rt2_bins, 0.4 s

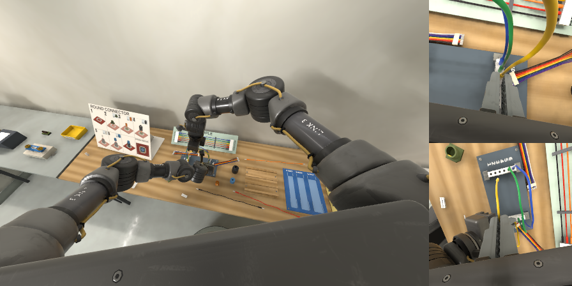R 546 32 205, 5 13 -99, 94 -33 1, 2. L 538 -29 55, 60 -27 -75, -41 -91 0, 5. Base. Camera 121 -10 830, 59 -8 -80, -14 -99 0

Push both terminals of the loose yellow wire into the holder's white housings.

0 128 128 128 128 128 128 255 128 128 129 128 128 128 255 128 128 128
